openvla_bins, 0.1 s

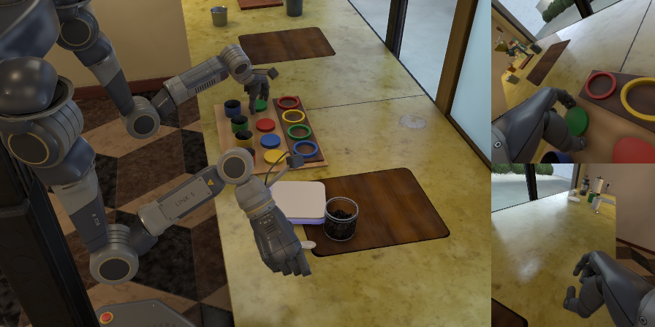R 113 194 1000, 44 62 65, 24 61 -75, 12, tips 17 28 106, 18 66 108, 6 43 75, -10 40 66, -21 39 59. L 40 -188 1591, 5 77 64, -40 60 -69, 66, tips 15 -6 124, 24 -87 126, 6 -87 125, -10 -40 66, -21 -39 59. Base. Camera 887, -5 -77 -63

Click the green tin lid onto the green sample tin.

128 128 128 128 128 128 32 128 128 128 128 128 128 128 128 128 128 128 128 128 128 128 128 128 128 128 128 128 127 128 128 128 128 129 128 128 129 128 128 128 128 128 128 128 128 128 128
